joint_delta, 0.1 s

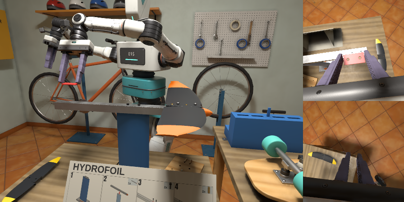R joints 118 72 -88 108 -88 101 92, 458 -391 483, 33 -7 -94, -80 -55 -24, 18. L joints 111 14 -92 79 -101 98 92, 588 95 467, 44 25 -86, 50 -86 0, 59. Torso joints 378. Base. Camera 952 786 588, -76 -60 -27, -62 78 1

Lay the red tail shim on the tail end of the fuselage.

R500499500500500500500500 L493503496507495494506498 B500500500
